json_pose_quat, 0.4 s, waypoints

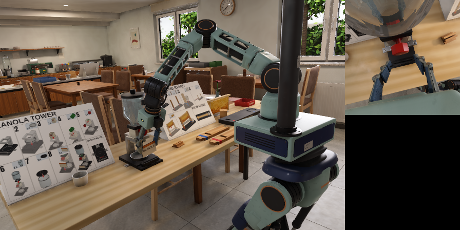R 397 365 98, 41 -2 -91, 16 -98 9, 74. Base. Camera -481 808 490, 81 -53 -26, -56 -82 -6
{"arm": {"position": [0.397, 0.365, 0.098], "rotation": [0.029, 0.974, 0.088, 0.208], "gripper": 0.074}, "base": [0.000, 0.000, 0.000]}

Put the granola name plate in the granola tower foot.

{"arm": {"position": [0.397, 0.363, 0.095], "rotation": [0.027, 0.974, 0.089, 0.209], "gripper": 0.059}}
